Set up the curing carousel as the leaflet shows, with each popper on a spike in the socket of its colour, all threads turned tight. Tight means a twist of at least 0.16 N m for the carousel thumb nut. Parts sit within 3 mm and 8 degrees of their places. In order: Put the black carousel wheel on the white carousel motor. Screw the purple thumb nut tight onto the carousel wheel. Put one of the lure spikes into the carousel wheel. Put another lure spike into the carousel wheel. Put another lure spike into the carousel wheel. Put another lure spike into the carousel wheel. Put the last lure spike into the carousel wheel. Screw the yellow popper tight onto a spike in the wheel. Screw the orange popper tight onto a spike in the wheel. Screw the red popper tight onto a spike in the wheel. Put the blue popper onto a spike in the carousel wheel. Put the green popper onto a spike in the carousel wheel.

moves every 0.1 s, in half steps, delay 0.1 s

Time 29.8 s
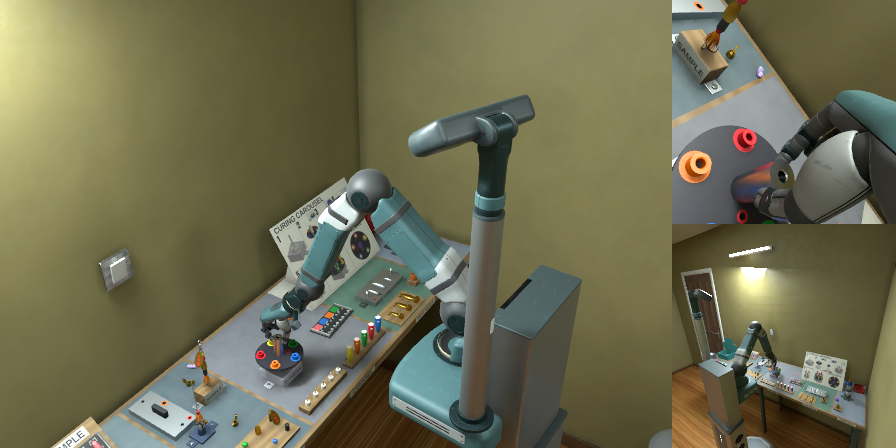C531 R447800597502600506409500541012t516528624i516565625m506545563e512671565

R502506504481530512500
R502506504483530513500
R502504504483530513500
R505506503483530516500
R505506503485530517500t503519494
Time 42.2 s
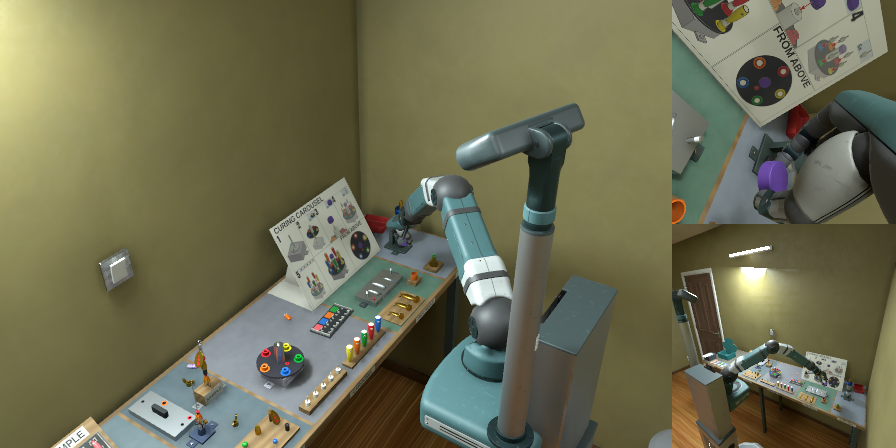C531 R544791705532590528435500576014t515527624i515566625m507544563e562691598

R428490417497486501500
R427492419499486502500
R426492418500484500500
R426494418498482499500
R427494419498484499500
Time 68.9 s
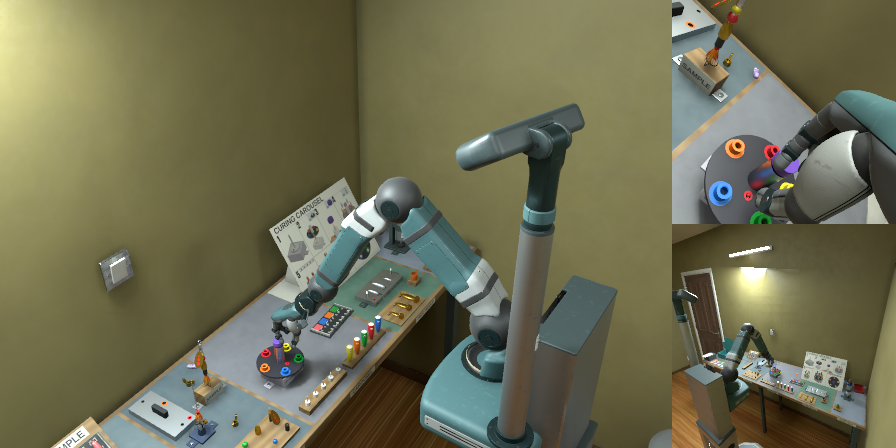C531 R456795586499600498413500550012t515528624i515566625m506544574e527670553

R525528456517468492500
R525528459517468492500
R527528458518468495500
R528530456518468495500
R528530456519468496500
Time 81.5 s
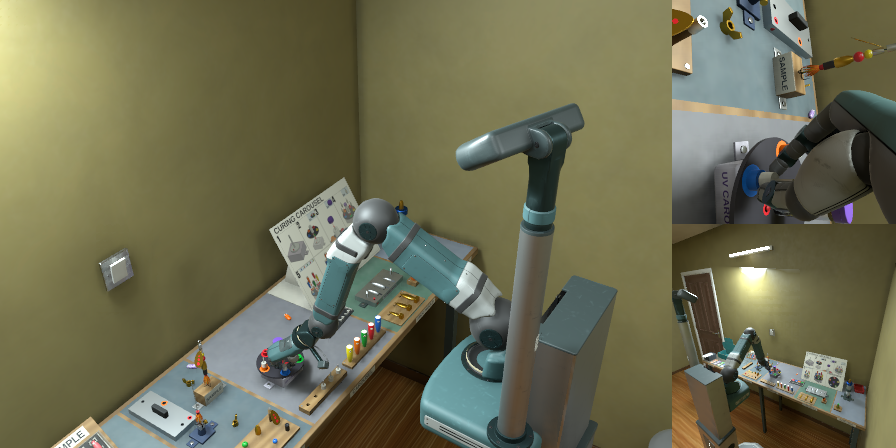C531 R452813584496591542400500491003t515534624i516558626m507544565e515683553

Rt500503499i500497499
R500502500t499500500i500499500
Rt500498500i500502500
R500498500t501496500i500504500
R500480500t500493500i499509499m500500502
R502462501t500494500m500498504
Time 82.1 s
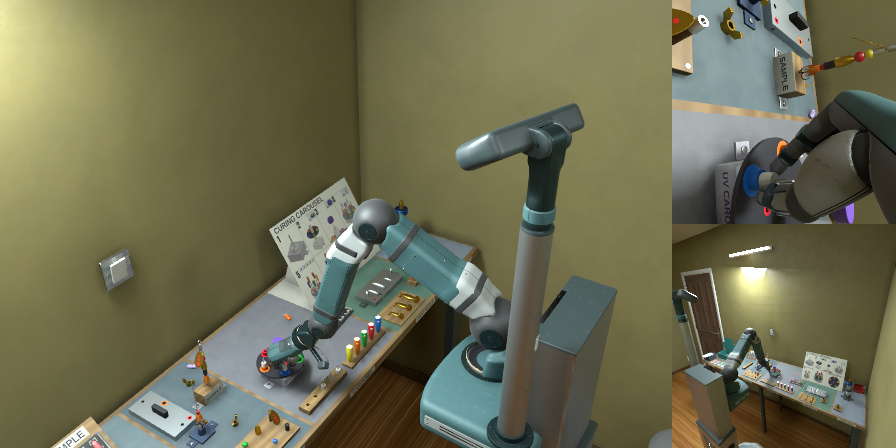C531 R452813584496591542400500491006t515531625i516560626m507544565e515683553

R506452499t500498500i499504500m500498504
R508452498498502499500m500498504
R519468496496504499500i500499500m500500502
R533486491497504501500m500500502
R551508486496506499500m500501502
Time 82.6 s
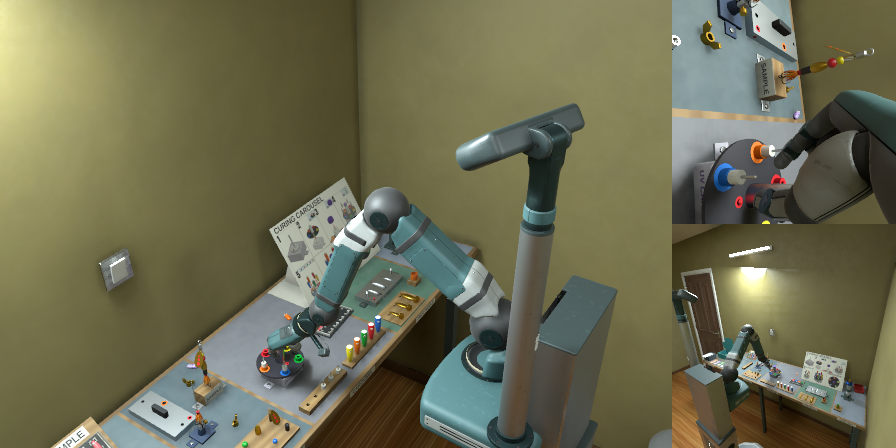C531 R454802583497591541400500493013t515527625i515567626m507542571e521674551

R566526485496508499500
R575536483496510499500m500501502
R577540483494510498500
R566544485494510498500
R547550488496508499500m499501501
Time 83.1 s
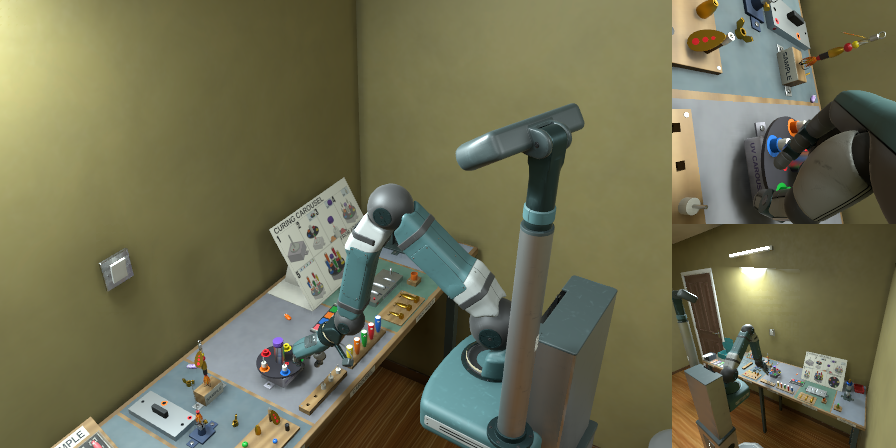C531 R472809579500593537400500500013t515527625i515566625m507543573e522674552

R525554495497506501500
R511552498m500501501
R504544501
R502534501
R500518500
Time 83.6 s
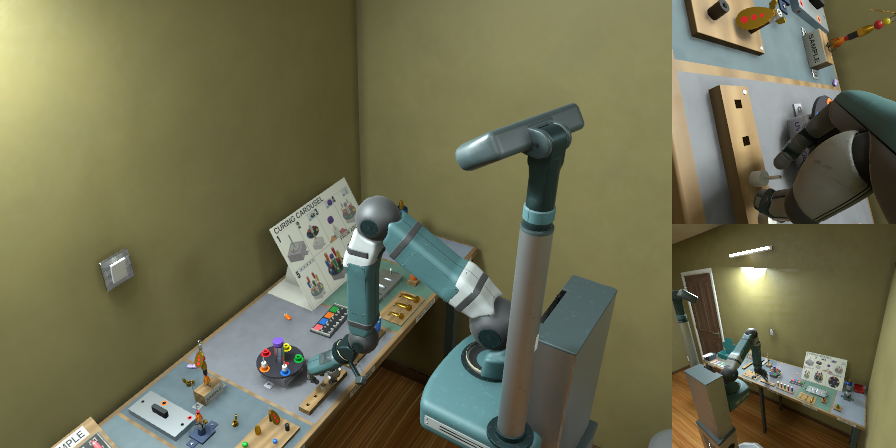C531 R479822577501594535400500504013t515527625i515566625m506544574e515684557

hold
R500500500
hold
Rt500506500i500495500
hold
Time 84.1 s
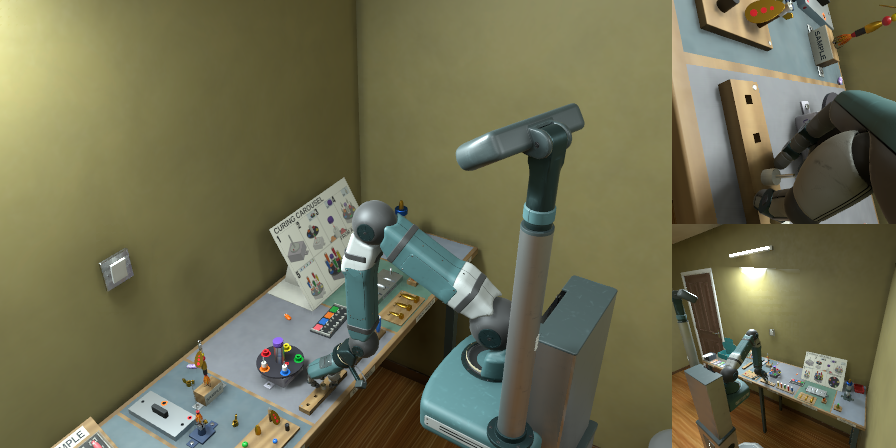C531 R479824577501594535400500504013t515527625i515566625m507544574e514686558

Ri500495500
Rt500505500i501494500
Rt500505500i501494500
Rt500505500i500499500
Rt500503498i500495498
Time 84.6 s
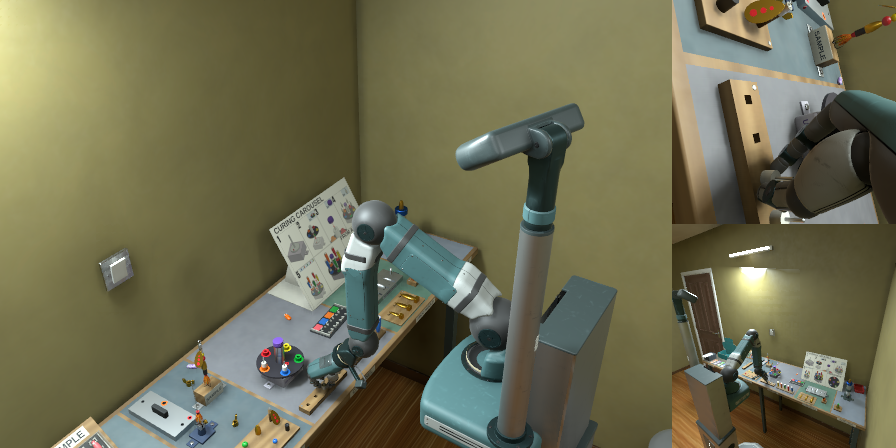C531 R479824577501594535400500504003t515534625i516560626m507544574e514686558

Rt501508497i502490496m500500497
Rt501512496i502485495
Rt501513496i502486495m500500497
R501496498m500500497
R500482500m500500497
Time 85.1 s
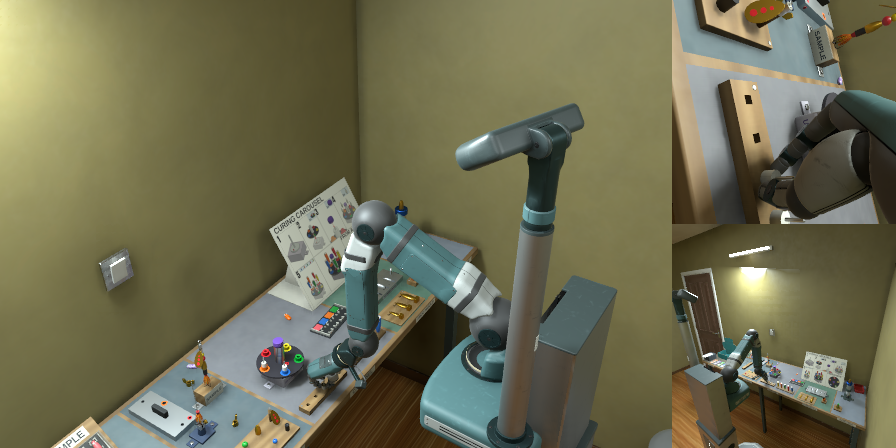C531 R479824577501594535400500504001t515535624i516559625m507544571e514686558

R500464500m500500497
R498446503498502499500
R492434509m500500497
R483434522500502500500
R471440536500504500500
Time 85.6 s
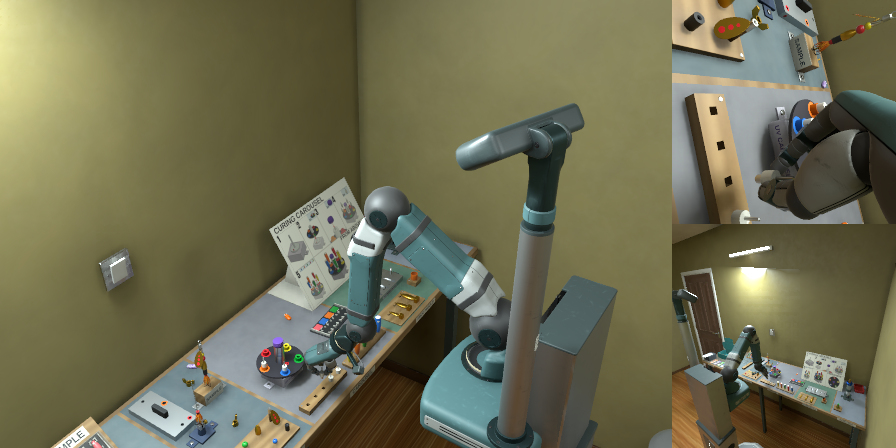C531 R477812578502594534400500505002t515535624i516559625m507544567e521676554

R458450551500506500500m500500497
R448460561500506500500
R443466570500508500500
R440468573500508500500
R443470570502506501500
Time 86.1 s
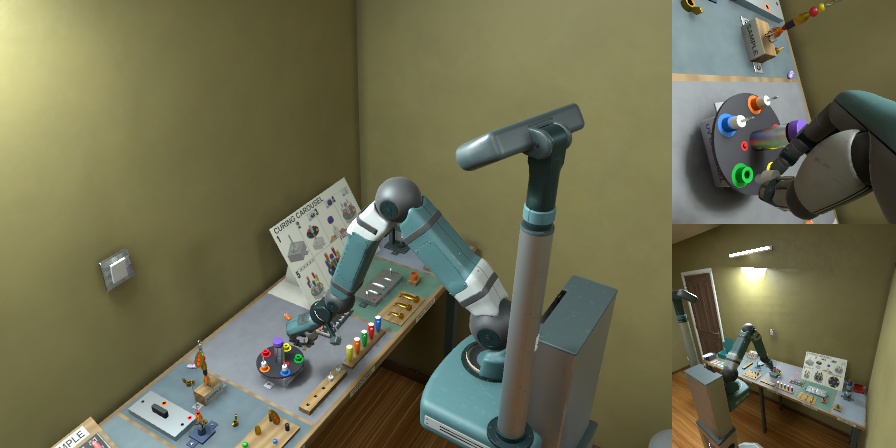C531 R466800592504594534401500511002t515535624i516559625m507544564e527671555

R448478561502504501500
R460496548500504500500
R471516536
R480538525502502501500
R487550515
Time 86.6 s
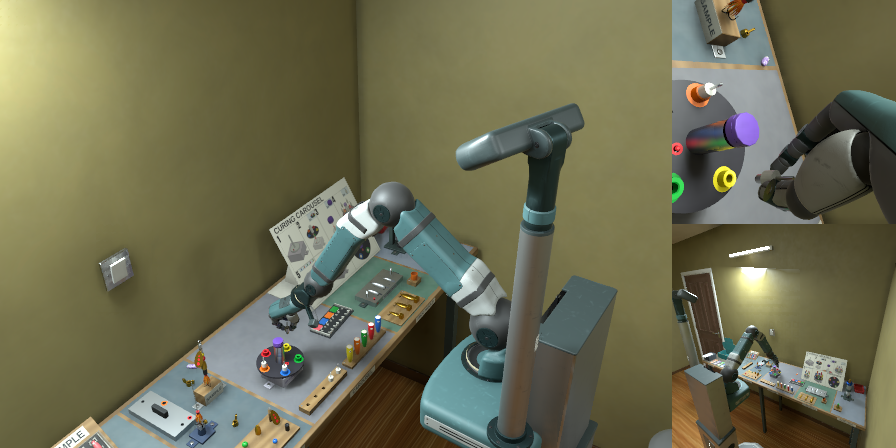C531 R453799607506594533401501515002t515535624i516559625m507544564e524676560

R494548508
R499536502
R501518498
hold
hold
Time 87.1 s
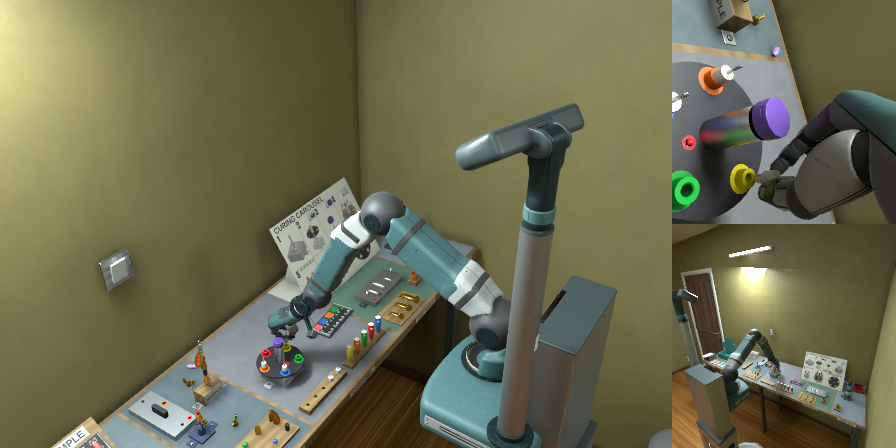C531 R452808609505594534401500515002t515535624i516559625m507544564e519684563

R500500500
R500502500
R499510502
R497518501
R498520499
R500516500
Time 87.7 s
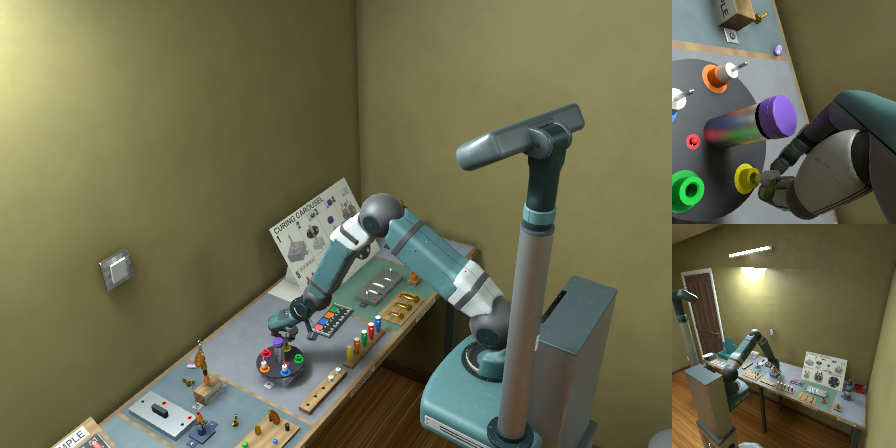C531 R452810609505594534401500515002t515535624i516559625m507544564e518686564

R500510500
hold
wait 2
R500500500t501506498i501493498
Rt500501500i500499500
R500502500t500498500i500502500
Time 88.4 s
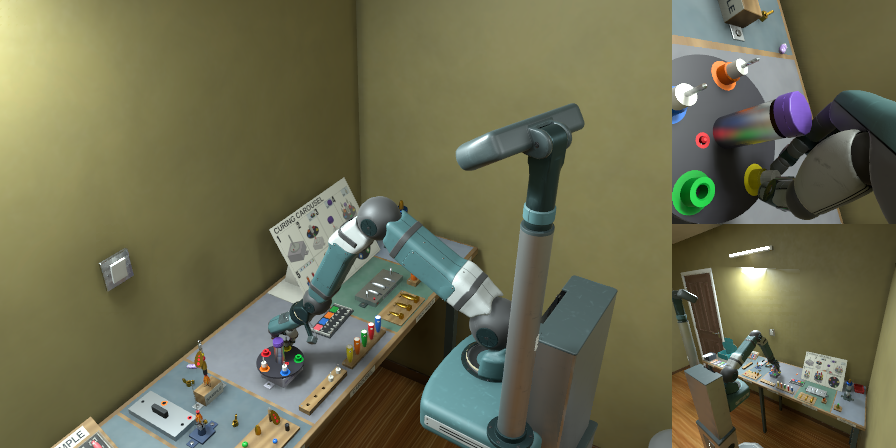C531 R451813609505594534401500515002t515535624i516559625m507544564e517688565

R500498500t500496500i500504500
R500480500t500493500i499507500m500500502
R502458501m500499505
R504444498496504499500i500503500m500499504
R507440497491508499500t500499500m500498505
